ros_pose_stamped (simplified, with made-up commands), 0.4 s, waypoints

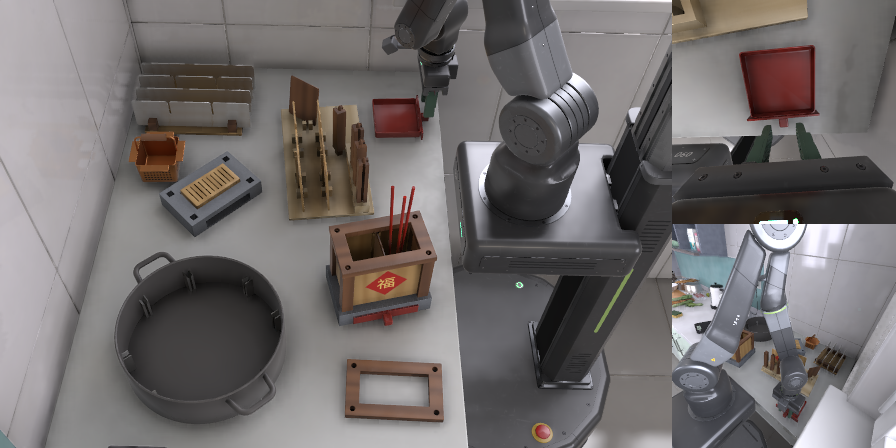R 218 -242 845, 0 0 -100, 6 -100 0, 33. Camera 393 872 1893, 0 -61 -79, -100 -2 1
pose: {position: {x: 0.2180, y: -0.2420, z: 0.8455}, orientation: {x: -1.000, y: -0.028, z: 0.001, w: 0.001}}
gripper: {position: 0.0333}

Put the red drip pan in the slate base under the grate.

pose: {position: {x: 0.2190, y: -0.2421, z: 0.8153}, orientation: {x: -1.000, y: -0.028, z: 0.000, w: 0.000}}
